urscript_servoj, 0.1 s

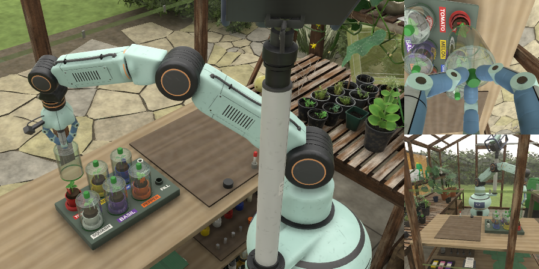R joints -36 50 50 -11 72 61, 578 368 290, 15 -7 -99, 91 -38 17, 13, tips 0 -12 145, 13 7 146, -14 7 146. Torso joints 320. Base. Camera -423 753 1076, 58 -55 -60, -68 -73 1
servoj([-0.6249, 0.8722, 0.8738, -0.1976, 1.2565, 1.0699])
rq_move(233)
set_thumb([0.000, -0.012, 0.145])
set_index([0.013, 0.007, 0.146])
set_middle([-0.014, 0.007, 0.146])
set_torso([0.320])
set_base([0.000, 0.000, 0.0000])

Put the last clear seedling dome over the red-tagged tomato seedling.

servoj([-0.6381, 0.8949, 0.8548, -0.1975, 1.2516, 1.0825])
rq_move(255)
set_thumb([0.000, -0.005, 0.142])
set_index([0.001, 0.003, 0.139])
set_middle([-0.001, 0.001, 0.139])
set_base([0.000, 0.000, -0.0001])
